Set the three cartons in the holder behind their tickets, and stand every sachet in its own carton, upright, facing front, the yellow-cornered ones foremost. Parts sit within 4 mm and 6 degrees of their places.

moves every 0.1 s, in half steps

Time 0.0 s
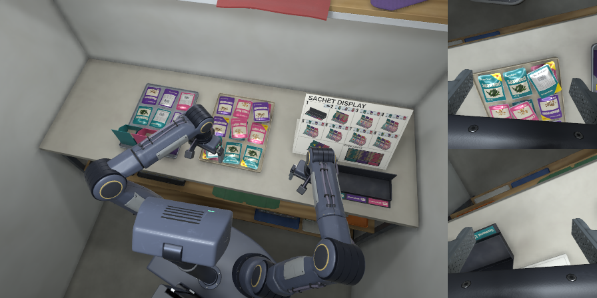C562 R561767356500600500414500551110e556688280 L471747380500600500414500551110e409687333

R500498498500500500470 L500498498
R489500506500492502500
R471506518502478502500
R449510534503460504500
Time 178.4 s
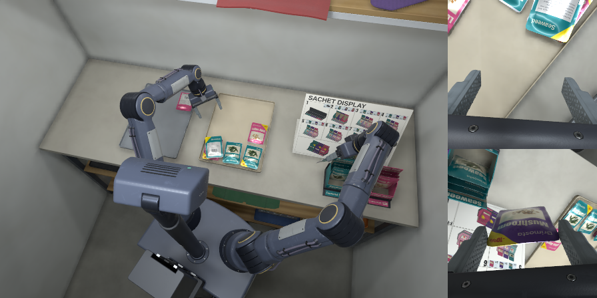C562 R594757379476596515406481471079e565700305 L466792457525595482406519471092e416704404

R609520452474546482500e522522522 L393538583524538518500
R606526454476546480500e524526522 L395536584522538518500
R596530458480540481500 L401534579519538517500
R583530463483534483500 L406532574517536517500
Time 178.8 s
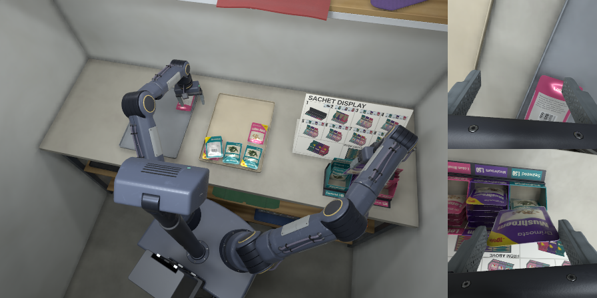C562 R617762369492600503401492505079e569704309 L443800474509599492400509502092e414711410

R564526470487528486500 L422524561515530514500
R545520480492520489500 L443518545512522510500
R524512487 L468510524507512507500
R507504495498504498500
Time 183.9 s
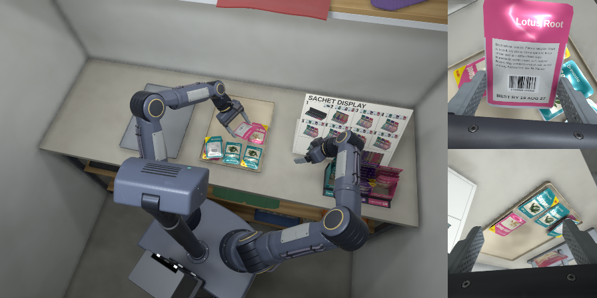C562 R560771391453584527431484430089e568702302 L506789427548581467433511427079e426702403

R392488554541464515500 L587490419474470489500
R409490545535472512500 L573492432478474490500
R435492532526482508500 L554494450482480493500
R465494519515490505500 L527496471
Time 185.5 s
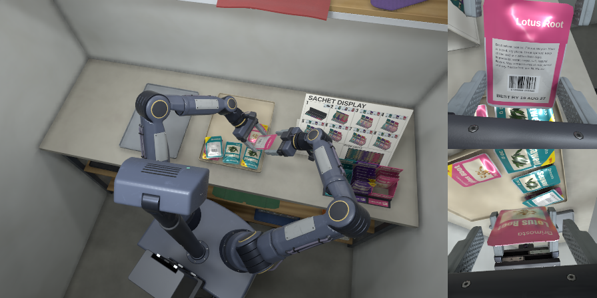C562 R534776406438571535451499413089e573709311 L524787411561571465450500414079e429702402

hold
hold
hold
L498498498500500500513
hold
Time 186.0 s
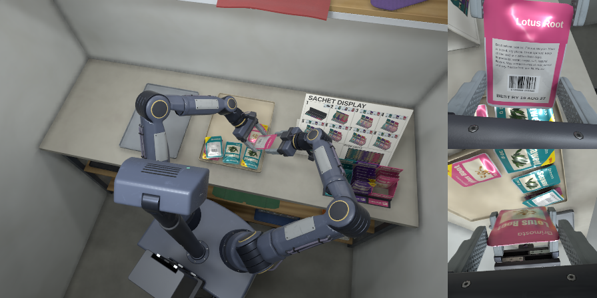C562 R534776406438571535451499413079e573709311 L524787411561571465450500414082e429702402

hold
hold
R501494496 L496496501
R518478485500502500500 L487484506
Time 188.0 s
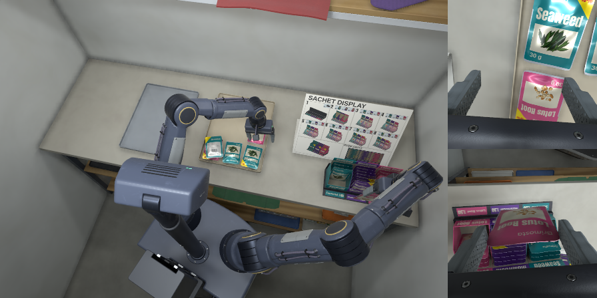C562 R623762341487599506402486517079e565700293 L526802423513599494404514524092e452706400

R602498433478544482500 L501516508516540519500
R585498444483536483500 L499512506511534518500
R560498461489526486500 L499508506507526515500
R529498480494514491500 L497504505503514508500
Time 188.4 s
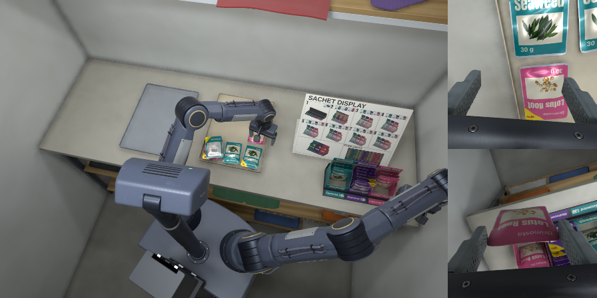C562 R640761331498600498409499541079e571704296 L527804425500600499412500547092e460710400

R509498492
R498498500
hold
B500499501
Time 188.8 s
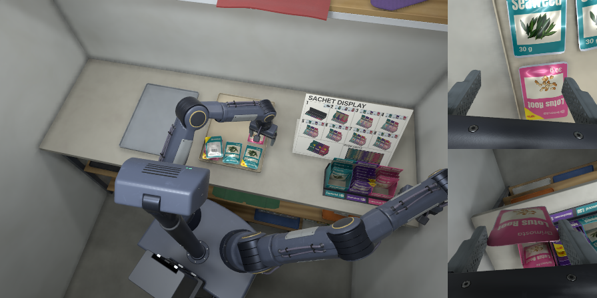C562 R640761331499600497409500541079e571705296 L526804425500600500412500547092e461710400

B503494511
B507484528
B512474544
B515468554
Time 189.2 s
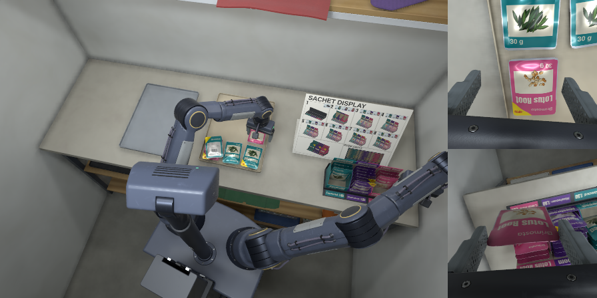C562 R646761347499600497405500532079e579705304 L524804430500600500408500538092e461710399

L502500498 B514469553
B511474545
B507483530
hold
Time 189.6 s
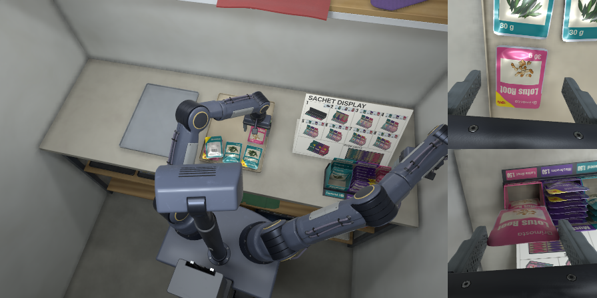C562 R651762367499600497402500521079e590705318 L520805435500600500404500527092e461710397

hold
hold
hold
hold
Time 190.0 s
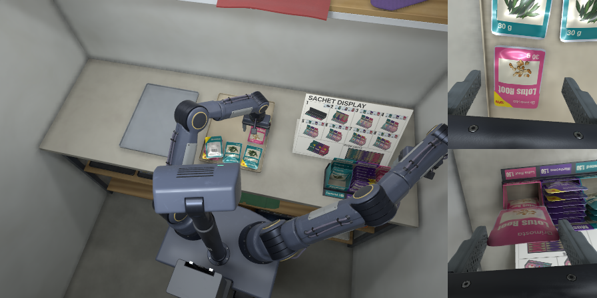C562 R651762366499600497402500521079e590705318 L520804435500600500404500528092e461710397

hold
hold
R498514498 L496522494500500500494
R500532498 L496548490500498500500
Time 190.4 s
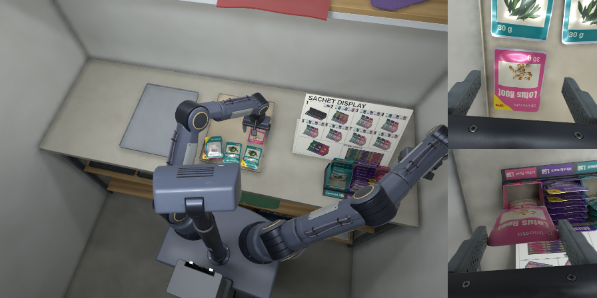C562 R651764366499600497402500521079e590705318 L520808434500600500404500527092e461711397

R500540498 L498558492
R498538498 L498554496
R498546498 L498544496
R498558500500500502500 L498532498
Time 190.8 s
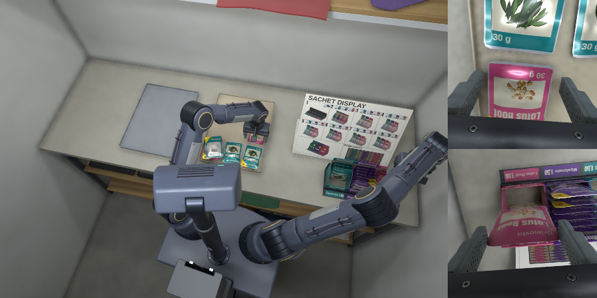C562 R651774366499600497402500522079e591706318 L520819433500600500404500527086e464715400

R498570502502500504500 L498520500
R500572502502500506500 L498510500
R500568502 L498504498
R500560502502500504500 L500502496
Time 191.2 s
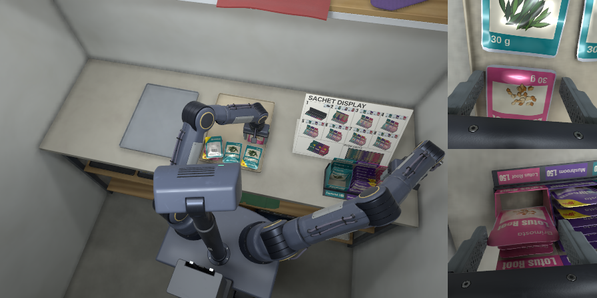C562 R652790367495600497402496522079e596711319 L520821433500600500404500527086e465716400

R498546502 L500502498
R498530500 L500504498
R496520500500500496500 L500506498
R496516500498500492500 L500508498
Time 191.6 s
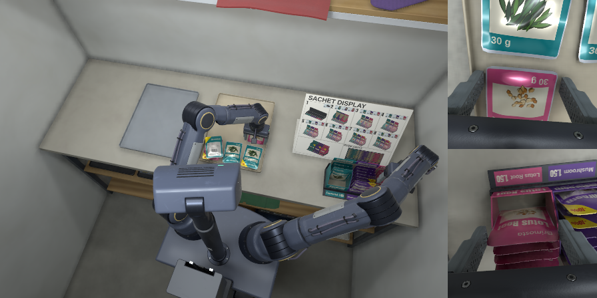C562 R652797367496600498402496522079e598713320 L520822433500600500404500527086e466717401

R496510502498500492500 L500506498
R496506500498500494500 L498504498
R498502498
hold
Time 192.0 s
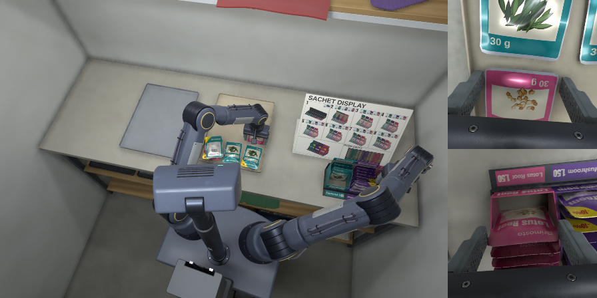C562 R652798368499600497402500522079e597712320 L520823433500600500404500527086e466717401

hold
L500498498500500500489
hold
hold
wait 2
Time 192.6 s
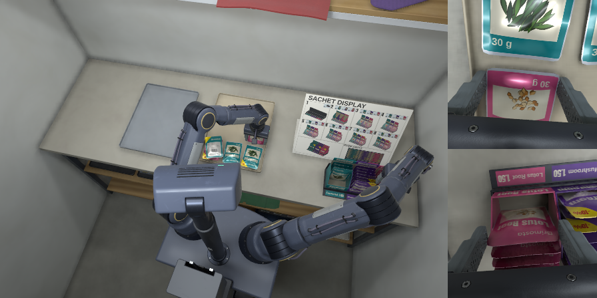C562 R652798368499600497402500522079e597712320 L521823433500600500404500527079e466717401

hold
L496500500500500500495
hold
hold
hold
R496498500
R496498502
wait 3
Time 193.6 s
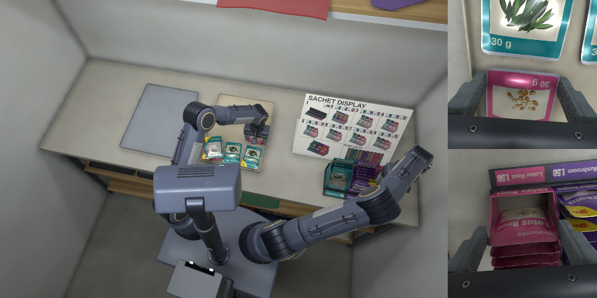C562 R651798368499600497402500522079e597712321 L521823433500600500404500527079e466717401

R496498498500500500503 L498484500
L498468500
R498496498 L498454498
R498492498 L498446496
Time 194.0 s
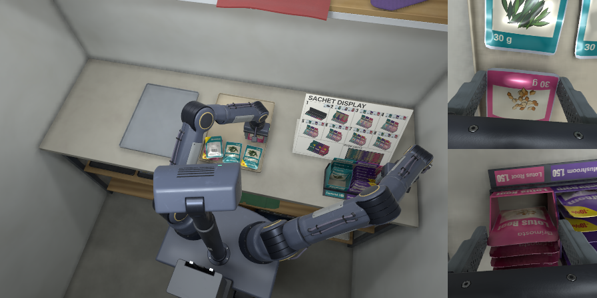C562 R651798368499600496402500522080e597712321 L520817433500600500404500526079e465715399

R498476498 L500434496500506498500
R496458500 L500426494502512496500
R492438502500502502500 L502420486502522492500
R480428503498506506507 L505424480502532490500
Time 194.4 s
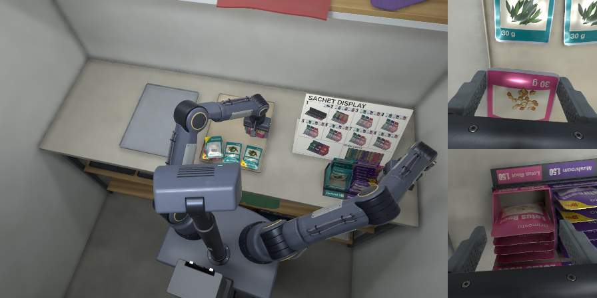C562 R651790368499600496402500522082e595710320 L521802431503600501406503535079e459708395

R446434516493518518500 L507434478504540488500
R407448533489530530500 L509446474506544486500
R383460547485538536500 L511454474507546482500
R375466550481542537500e497508532 L511460474509544482500
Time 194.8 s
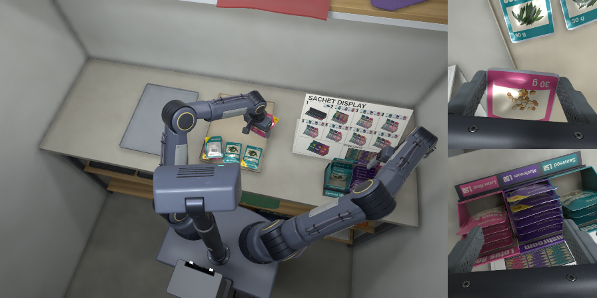C562 R634779374479597492410485541089e592708324 L523790427514599502423510563079e451702392

R370468554479544537500e499510532 L511464474511544482500
R372468554479544535500 L513468472511544482500
R372468558477544535500 L513472474513544480500
R372468562475544533500 L513472474515542478500e458498501
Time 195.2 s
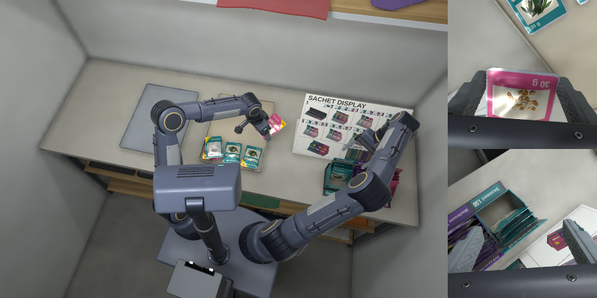C562 R607772387452587488434473571089e590709330 L527783421528596504450512586079e442699390

R376468565473542531500 L513474474515540478500e460500501
R378468563471540531500 L513474476515540478500
R380468563469540531500 L515476478517536480500
R378466567469538529500 L513480478517530480500
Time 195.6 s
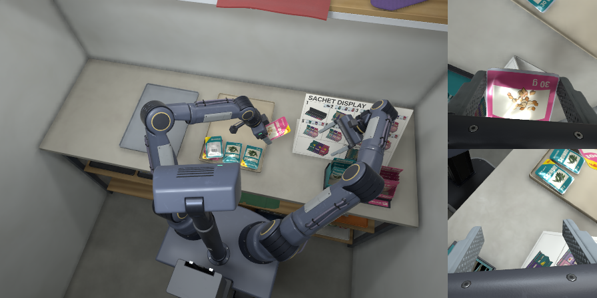C562 R582765400431571489465479591089e587709337 L530778416544590504478506597079e435699389

R384468567469534527500 L511484482512524484500
R398470559471530525500 L506488488508516488500
R419476550475526521500 L504492492504508492500
R439480536482518515500 L500496496502504496500
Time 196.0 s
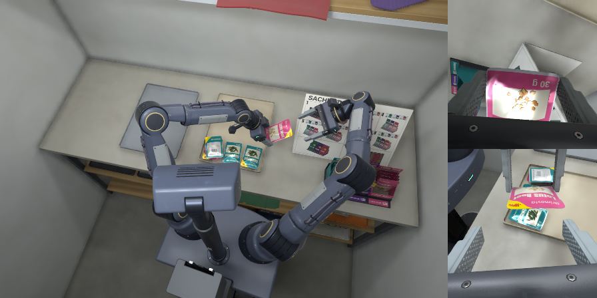C562 R560759413417555492488496599089e584711345 L532776414552585504492501600079e431699389

R467488517492510508500
R488496506
hold
R498500498500500500500
R496500498
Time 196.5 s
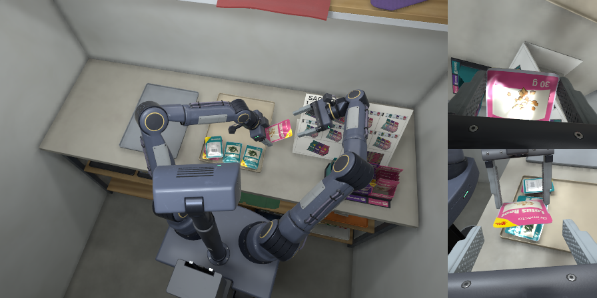C562 R556758416415552494493500600089e583711346 L532776414553585504492500600079e431699389

R480508497
R466518497500500498500
R462520497
R468516497
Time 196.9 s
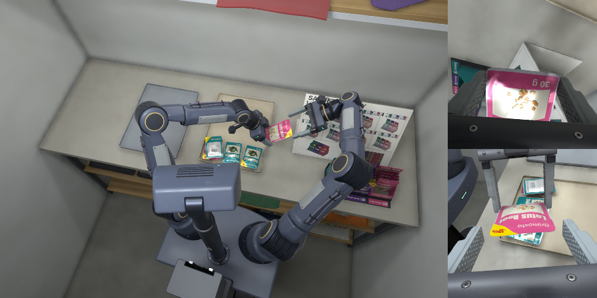C562 R551761416415553493492500600089e582710346 L532776414552585504492500600079e431699389

R476510497
R484506498500500500488
R490502498
hold
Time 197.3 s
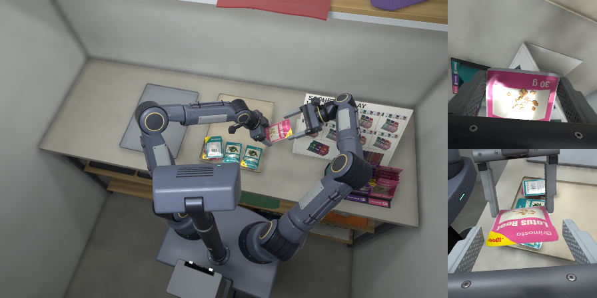C562 R547763415415553493492501600089e581709346 L532776414553585504492500600079e431699389

hold
hold
hold
hold
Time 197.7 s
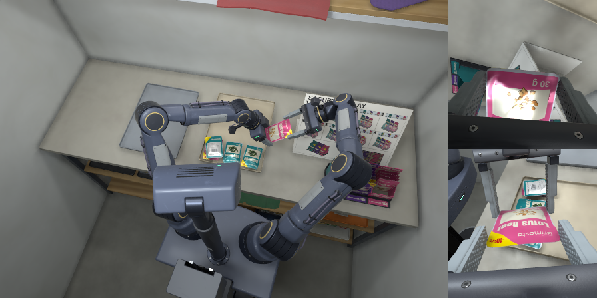C562 R547763415415553493492501600080e581709346 L532776414552585504492500600079e431699389

R500500498
L498498496500500500513
hold
hold
L498498498
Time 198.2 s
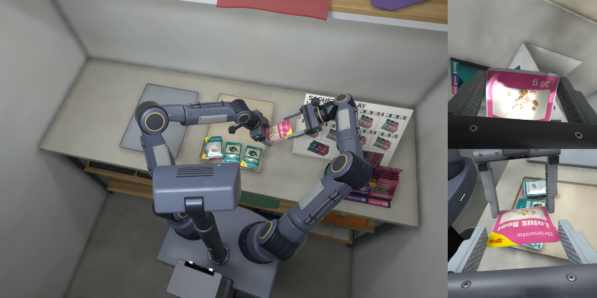C562 R547763415415553493492501600079e582709346 L532776414552585504492501600086e431699389

hold
hold
R502494498 L496496498
R524482499502500498500 L484476498
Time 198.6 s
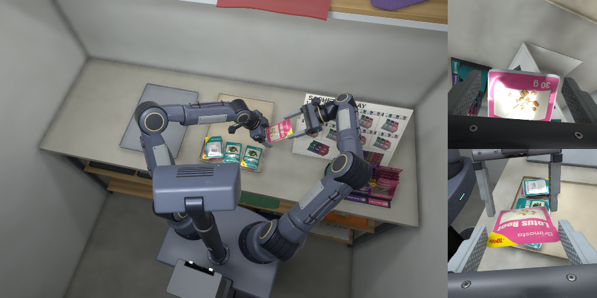C562 R548762415415553493492500600079e582709345 L531775414552585504492501600092e430699389

R554468494506498496500 L470460497504504502500
R583464474516490486500 L462476503516518510500
R603468455529482475500 L456506509527536519500
R612476439535474467500 L458532513533550523500
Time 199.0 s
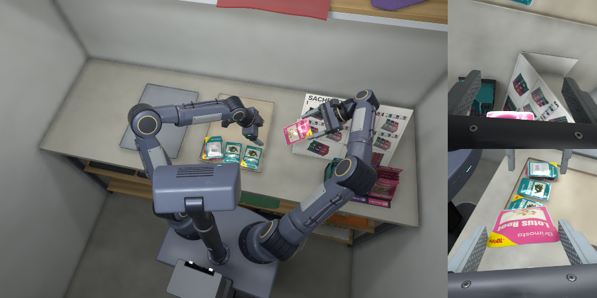C562 R567756409424564495483487598079e583707341 L523773415545589507511487599092e426697385

R614484431537468463500 L460542515533554525500
R620490427537464461500 L460550517531558527500
R618494427533462463500 L460550517527558529500
R622500425529458461500 L458550517523562529500
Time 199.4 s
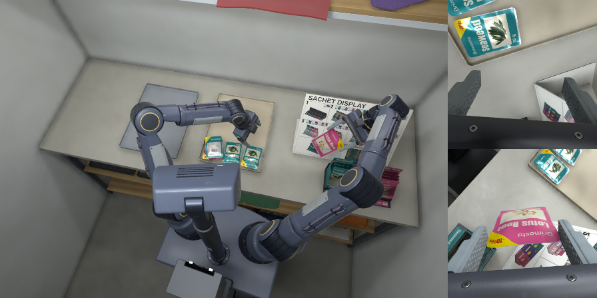C562 R593754394445584497452471583079e583703330 L515783419530595510555474579092e427700389

R624504426527456461500e509492458 L458548515519564527500
R620510427523454463500 L458546515513562526500
R622516427519454465500 L456546517509564526500
R622522429513454464500 L454546517505566524500
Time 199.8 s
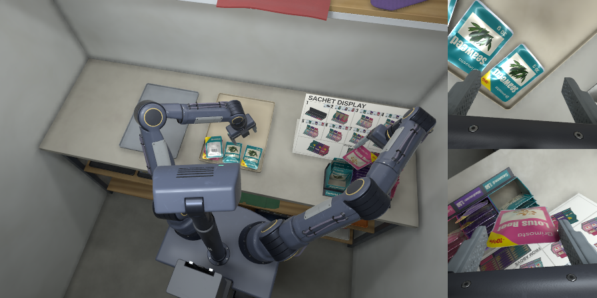C562 R620757379470595498421477557079e585701322 L506794423516598508589482541092e427705395

R622528429509454464500 L454544515503566524500
R614530437507456468500 L458538513499562522500e495538534
R606534441505460470500 L460536513497560518500
R587532452503468476500 L464530513496550514500
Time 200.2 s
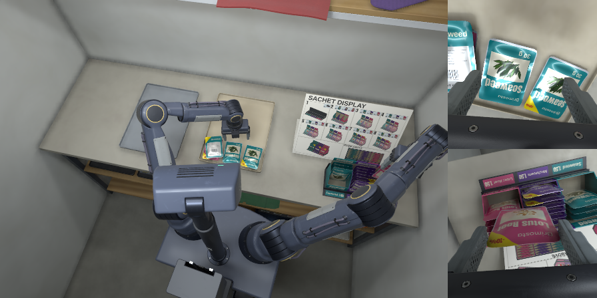C562 R644764366493600497405494529079e588702317 L497802426504600502600497497092e426713402

R559524466501478482500 L474518507496536510500
R533514481500488490500 L484510502496520506500
R508504494500496496500
hold
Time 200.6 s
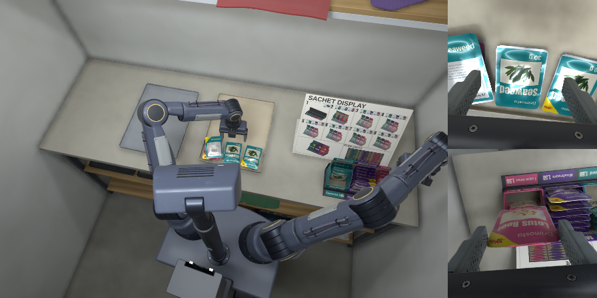C562 R650766363499600497402500522079e589703316 L494804427500600500599500484092e425715404

hold
R498516498 L498524502502500500493
R498536500502498498500 L498548504
R500552500504498500500 L498560502500502500500
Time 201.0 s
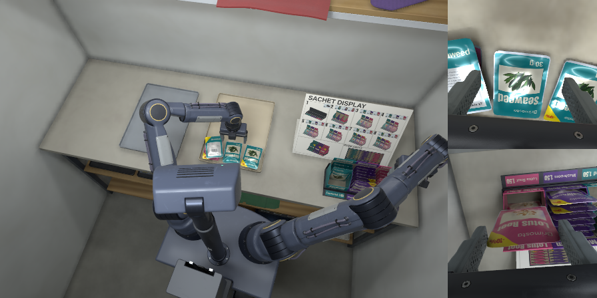C562 R650772363500600498402500521079e589704316 L494811427500600500599500484087e427717406

R498558500502500502500 L496554502
R500568500502502504500 L496546500
R500574502502500506500 L498540500
R500570504 L498528500
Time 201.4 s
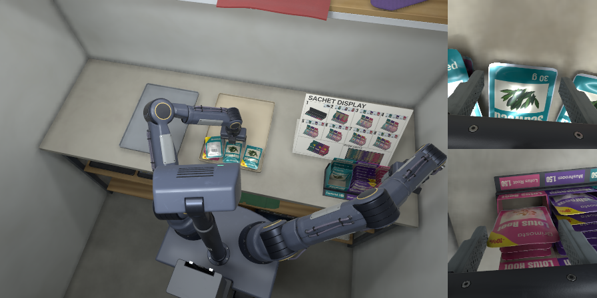C562 R651787364496600499402496521079e593707317 L494821427500600500599500484085e429722410

R500560504502500504500 L498518500
R498544500 L498510498
R498532498500500500500 L498504498500500500489
R498522500498500496500
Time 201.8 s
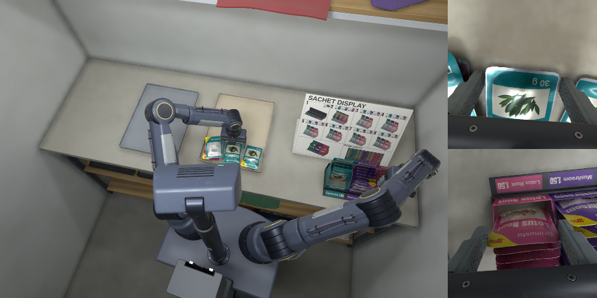C562 R651797364495600499402495521079e596711318 L494823427500600500599500484085e429724411

R496516502498500492500
R494510502500500492500
R496506500500500494500
hold
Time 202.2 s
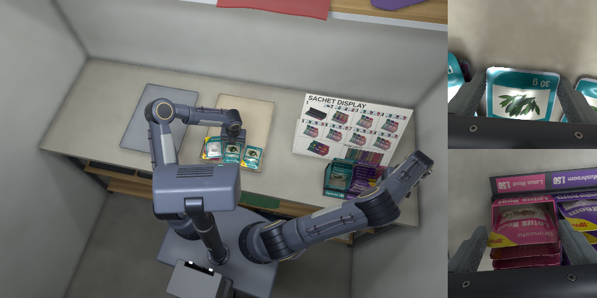C562 R651799365500600498402500521080e595710319 L494823427500600500599500484079e429724411

hold
hold
R498498498
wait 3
R498498498500500500503 L498494498
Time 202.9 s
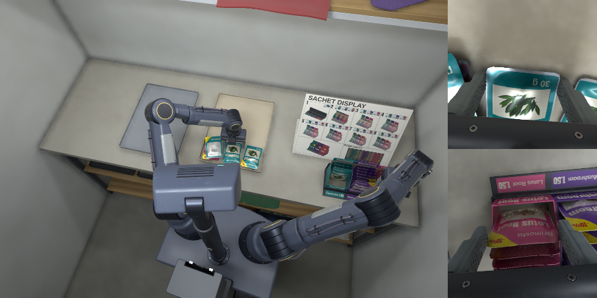C562 R651799365500600498402500521079e595710319 L494823428500600500599500484079e429724411

L498490498
R498500498 L500490498
R498496498 L502492498
R498480498 L502492498
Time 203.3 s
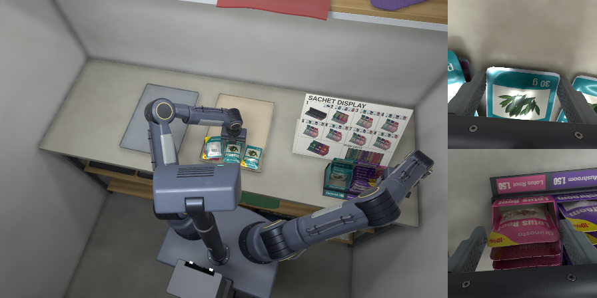C562 R651798364500600498402500521082e595710319 L495821427500600500599500484079e429723410

R496458500 L502488498
R490438502500504502500 L502472498
R478432505500510506507 L500452498500498498500
R444442516502526516500 L502430496498494496500
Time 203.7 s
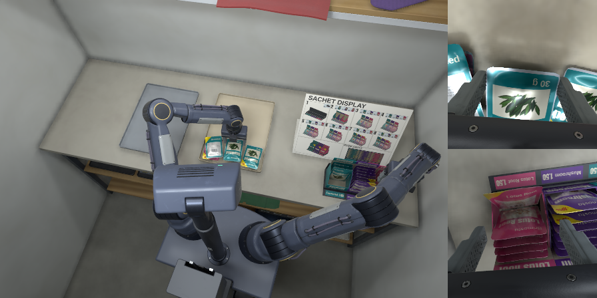C562 R648786365496600499404497527082e592707318 L495814427500600500599500485079e429720408

R405462527501546526500 L506418488494486492500
R379472535497556534500 L519418477486472486500
R371478538495560538500 L531428467481458479500
R367482540493562540500 L539446463477450479500
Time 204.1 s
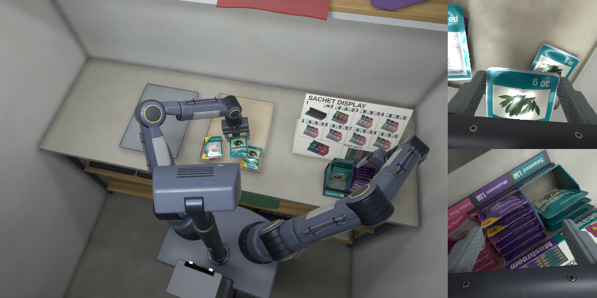C562 R623781373472596503426477563089e587702318 L501798422513599491599488509079e424713402

R367482538491562540500 L541462463477446479500
R369484538489560542500 L543474461477444481500
R371482536485556542500 L543480461474444483500
R369482538483554544500 L545484461474446487500
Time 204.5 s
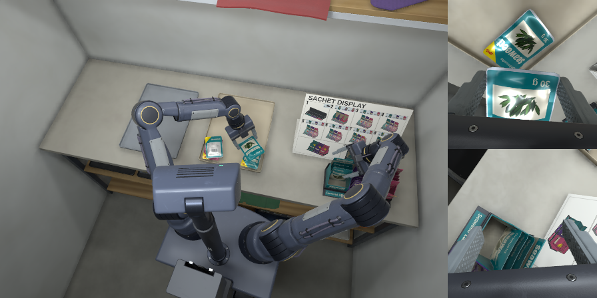C562 R595777382448585511468469590089e582698317 L511792414531593483584481552079e423711400

R369480538481552545500 L547484465474446489500
R373480536479550545500 L547486465474446491500
R373480536475548545500 L547488465474444491500
R381480535475542545500 L543488467476448493500
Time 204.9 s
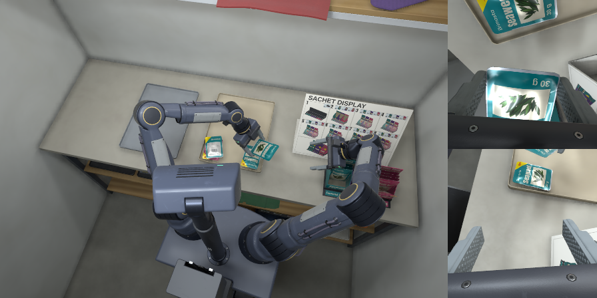C562 R568773390429567521511482598089e578695316 L521790407544588481554490583079e425708398

R389482533477536543500e500500502 L539488471480454497500
R413486526481528533500 L533490479484464500500
R438488516485520526500 L525492483488474498500
R464492509492510514500 L512496490494486498500
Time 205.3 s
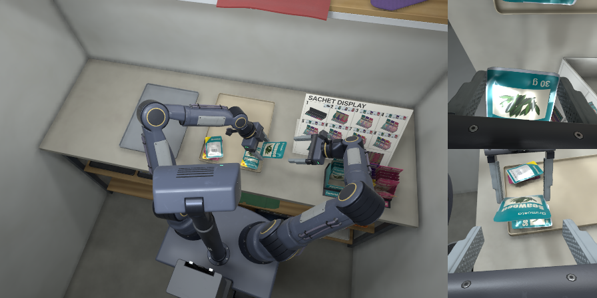C562 R551770395419553526531500595089e578695317 L528788403550585483532500595079e429705396

hold
L498498498
L498498498500500500500
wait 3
R498500498
hold
hold
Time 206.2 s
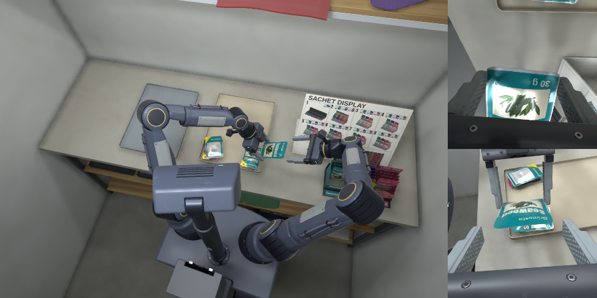C562 R551770395419553527531500595089e578695317 L528788403550585483532500595079e430705395

hold
R482510503
R468518509
R464520509
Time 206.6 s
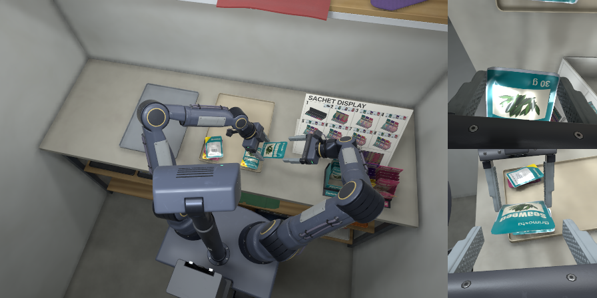C562 R547773396419553527531500595089e578696319 L528788403550585483532500595079e430705395

R470516507
R478512505
R484508504502500500488
hold
